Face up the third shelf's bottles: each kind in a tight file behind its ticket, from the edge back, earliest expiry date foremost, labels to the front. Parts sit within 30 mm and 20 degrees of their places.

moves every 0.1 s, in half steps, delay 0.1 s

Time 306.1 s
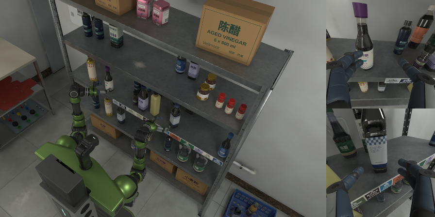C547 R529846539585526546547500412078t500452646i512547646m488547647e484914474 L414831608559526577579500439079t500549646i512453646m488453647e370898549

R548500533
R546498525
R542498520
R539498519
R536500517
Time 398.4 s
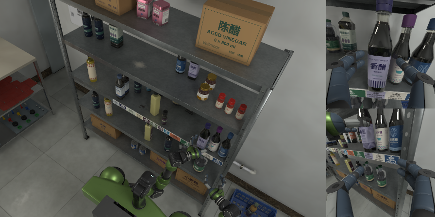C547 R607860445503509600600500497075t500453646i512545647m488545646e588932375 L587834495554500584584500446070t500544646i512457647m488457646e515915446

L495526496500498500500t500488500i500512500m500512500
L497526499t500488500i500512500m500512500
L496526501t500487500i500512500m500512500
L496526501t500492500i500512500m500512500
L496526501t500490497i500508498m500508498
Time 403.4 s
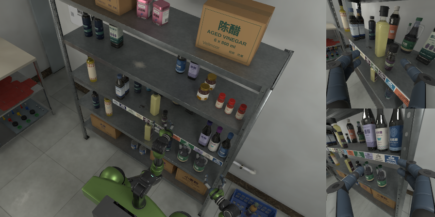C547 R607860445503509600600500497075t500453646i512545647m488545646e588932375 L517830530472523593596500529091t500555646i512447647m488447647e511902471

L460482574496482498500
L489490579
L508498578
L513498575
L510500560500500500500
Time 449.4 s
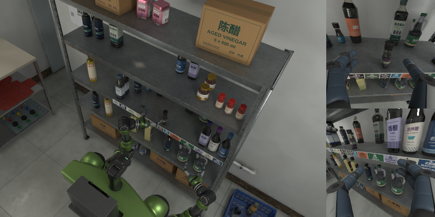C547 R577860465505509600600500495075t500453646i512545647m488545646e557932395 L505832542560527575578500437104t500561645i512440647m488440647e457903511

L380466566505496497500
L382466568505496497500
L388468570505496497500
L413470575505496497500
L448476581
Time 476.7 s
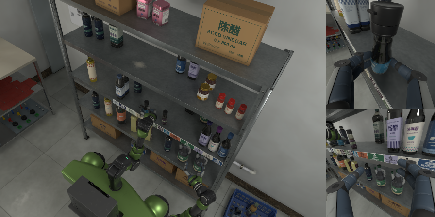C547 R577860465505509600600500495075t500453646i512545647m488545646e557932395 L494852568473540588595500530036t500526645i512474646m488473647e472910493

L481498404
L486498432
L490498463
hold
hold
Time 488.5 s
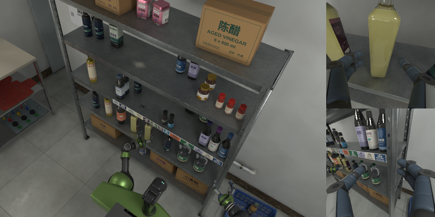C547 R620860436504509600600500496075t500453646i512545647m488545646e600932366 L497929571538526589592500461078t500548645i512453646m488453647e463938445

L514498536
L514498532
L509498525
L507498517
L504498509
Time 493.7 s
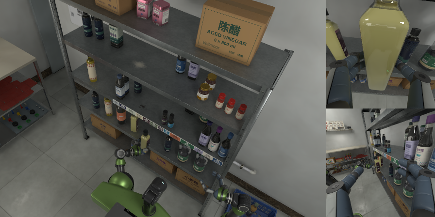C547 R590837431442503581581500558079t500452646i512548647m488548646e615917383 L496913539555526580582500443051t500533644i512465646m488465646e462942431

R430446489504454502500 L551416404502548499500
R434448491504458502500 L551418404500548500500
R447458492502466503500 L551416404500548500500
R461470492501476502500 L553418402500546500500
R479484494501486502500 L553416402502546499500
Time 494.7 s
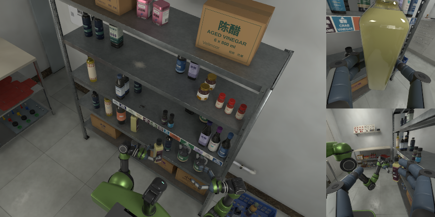C547 R572824429416500554554500584079t500452646i512548647m488548646e614907400 L519880498592526529530501404051t500533644i512465646m488465646e464936449

L554418404499546498500
L554418404500546500500
L555418406502546499500
L555418406502546499500
L555418406501546497500
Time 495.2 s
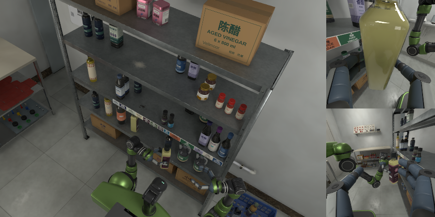C547 R572823429416500554554500584079t500452646i512548647m488548646e614907400 L531864477596526496496500400051t500533644i512465646m488465646e472928463

L554418404499546498500
L552418405499546498500
L552420405500546500500
L552422408500544500500
L549428415499540498500
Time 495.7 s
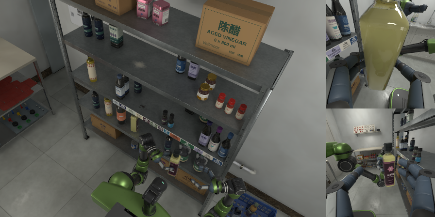C547 R572823428416500554554500584079t500452646i512548647m488548646e614907400 L542847457590526464463500407051t500533644i512465646m488465646e491916473

L538442431499532498500
L527458453499522498500
L512474475
L504486488499506498500
hold
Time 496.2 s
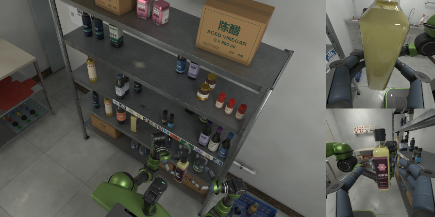C547 R573824428416500554554500584079t500452646i512548647m488548646e614907400 L550837443580526445443500418051t500533644i512465646m488465646e507906474

hold
hold
hold
hold
L496498501
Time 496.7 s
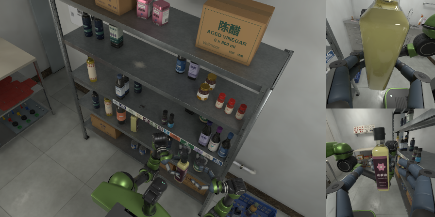C547 R572823428416500554554500584079t500452646i512548647m488548646e614907400 L551836442579525444443500418051t500533644i512465646m488465646e507906474

L494498499
L494498499
hold
hold
R491500504
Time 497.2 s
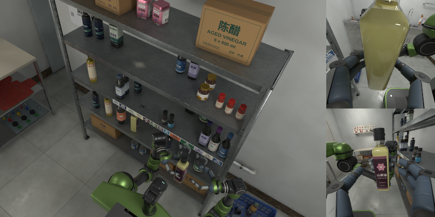C547 R572823428416500554554500584079t500452646i512548647m488548646e614907400 L550836443579525444443500418051t500533644i512465646m488465646e507907474

R481500510
R464498519
R453498527
R446498531
R446500531
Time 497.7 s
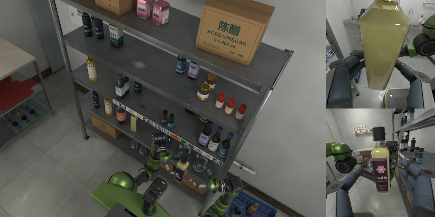C547 R568823431416500554554500584079t500452646i512548647m488548646e611907403 L550836443579525444443500418051t500533644i512465646m488465646e507907474

R451500528
R454500525
R459498522
R463498520
R471498517
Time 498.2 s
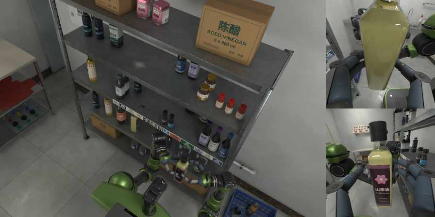C547 R558824438416500554554500584079t500452646i512548647m488548646e603908409 L550836443579525444443500418051t500533644i512465646m488465646e507907474

R479498512
hold
hold
R496500498
Rt500503500i500496500m500495500
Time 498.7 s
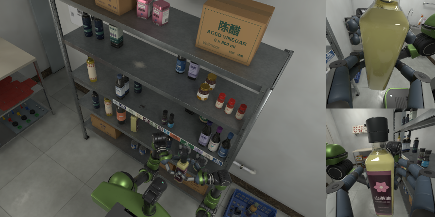C547 R554824440416500554554500584079t500452646i512548647m488548646e600908411 L550836443579525444443500418051t500533644i512465646m488465646e507907474

Rt500504500i500495500
R499498498t500504500i500495500m500495500
Rt500504500i500495500m500495500
Rt500504500i500495500m500495500
Rt500505500i500495500m500495500 Lt500463485i500534488m500534489
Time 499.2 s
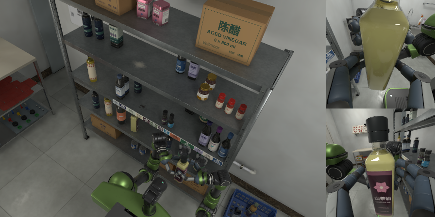C547 R554824441416500554554500584070t500456646i512543647m488542646e600908411 L550836443579525444443500418051t500533644i512465646m488465646e507907474

Rt500505500i500495500m500495500
Rt500505500i500495500m500495500
Rt500505500i500495500m500495500
Rt500505500i500495500m500495500
Rt500505500i500500499m500501500
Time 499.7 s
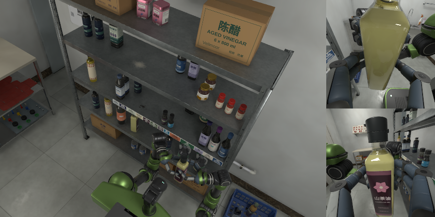C547 R554824441416500554554500584057t500462646i512536647m488536647e600908411 L550836443579525444443500418051t500533644i512465646m488465646e507907474

Rt500515496i500489498m500489498
Rt500529490i500477494m500477494
Rt500539483i500467490m500466490
Ri500467490
Rt500538484i500466490m500466490
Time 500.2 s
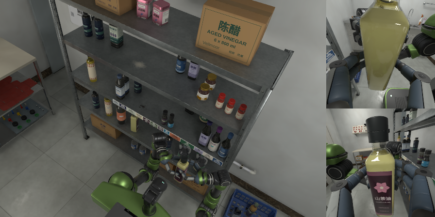C547 R554824441416500554554500584051t500467644i512536646m488535646e600908411 L550836443579525445443500418051t500533644i512465646m488465646e507907474

hold
hold
L498500497t500480495i500518496m500518496
Lt500501500i500501500m500501500
Lt500502500i500499500m500499500
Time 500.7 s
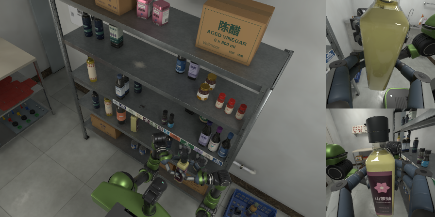C547 R554824441416500555555500584051t500467644i512535646m488535646e600908411 L550837443580525445443500418051t500533644i512465646m488465646e507907474

Lt500503500i500498500m500498500
Lt500503500i500497500m500497500
Lt500508500i500493500m500493500
Lt500509501i500491500m500491500
Li500494500m500494500
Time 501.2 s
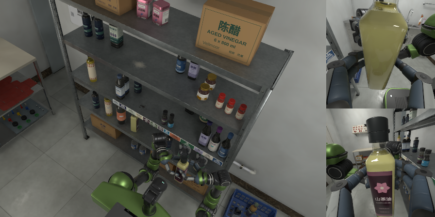C547 R554824441416500554554500584051t500467644i512535646m488535646e600908411 L550837442579525444443500418064t500540645i512459646m488459647e507907474

Li500498500m500498500
hold
L494498502
L486498507
L472498516
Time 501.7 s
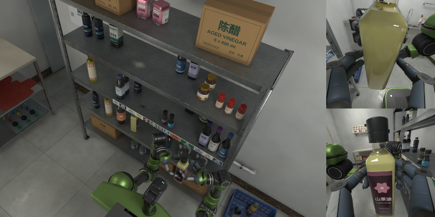C547 R554824441416500554554500584051t500467644i512535646m488535646e600908411 L550837443579525444443500418073t500545646i512455646m488455647e507907474

L457498529
L444500539500498500500
L438504548500494500500
L443512555499486498500
L452520561499474496500
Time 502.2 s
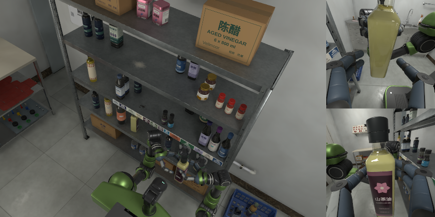C547 R554824441416500554554500584051t500467644i512535646m488535646e600908411 L541837449580525445444500417073t500545646i512455647m488455647e499907479

L460528567498464494500
L467532570498458494500
L469534573498454494500
L472536574498454494500
L472536574498452494500
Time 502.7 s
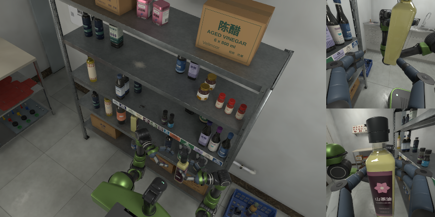C547 R554824441416500554554500584051t500467644i512535646m488535646e600908411 L533842464592521466466500406073t500545646i512455647m488455647e482914479

L472536574498452494500
L474536573500452493500
L475536574500452493500
L475536574502454492500
L475536574502454492500
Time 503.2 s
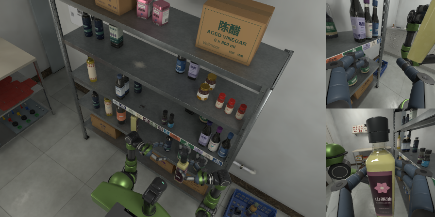C547 R554824441416500554554500584051t500467644i512535646m488535646e600908411 L528850482599516500500500400073t500545646i512455647m488455647e470923471

L475536572502454492500
L476534569503454493500
L479530559501460494500
L484522544502470496500
L492514527501480497500
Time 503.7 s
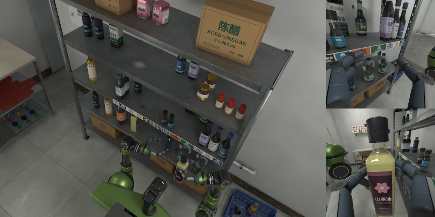C547 R554824441416500554554500584051t500467644i512535646m488535646e600908411 L523858498594510533533500406073t500545646i512455647m488455647e465930460

L496506512
hold
Rt500537485m500465489
hold
hold
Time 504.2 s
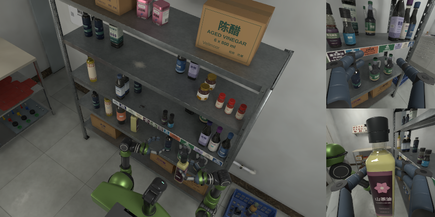C547 R554824441416500554554500584051t500467644i512535646m488535646e600908411 L521860502591509541541500409073t500545646i512455647m488455647e464932457

hold
hold
L502496496
hold
hold
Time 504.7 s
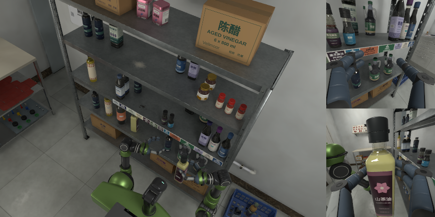C547 R554824441416500554554500584051t500467644i512535646m488535646e600908411 L522860502591509541541500409073t500545646i512455647m488455647e464932457

hold
hold
B500503500
B500508500
B500515500
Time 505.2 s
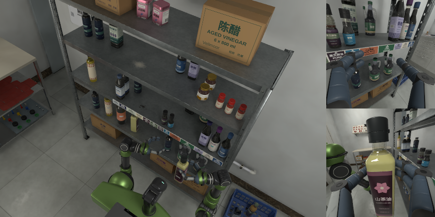C547 R553824441416500554554500584051t500467644i512535646m488535646e600908411 L522860502591509541541500409073t500545646i512455647m488455647e464932458

B500521500
B500528501
B500533501
B500539501
B500544500
